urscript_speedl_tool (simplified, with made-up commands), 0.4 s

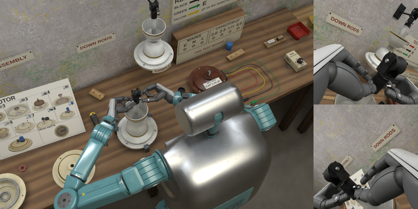R -45 1301 860, -89 -3 -46, -45 -7 89, 5, tips 15 33 124, 16 61 126, 6 44 75. L -94 1297 835, 82 30 49, 51 0 -86, 0, tips 15 -35 124, 16 -55 125, 7 -45 63. Base. Camera 2452, 1 84 53, 100 -1 0

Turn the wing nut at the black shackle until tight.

right: speedl(in_tool([0.001, 0.000, 0.000, 0.00, 0.01, 0.69]), a=5)
right: rq_move(241)
right: set_thumb([0.000, 0.000, 0.000])
right: set_index([0.000, 0.000, 0.000])
right: set_middle([0.000, 0.000, 0.000])
left: speedl(in_tool([0.000, 0.000, 0.000, 0.00, 0.00, 0.00]), a=5)
left: rq_move(255)
left: set_thumb([0.000, 0.000, 0.000])
left: set_index([0.000, 0.000, 0.000])
left: set_middle([0.000, 0.000, 0.000])
set_base([0.000, 0.000, 0.000])
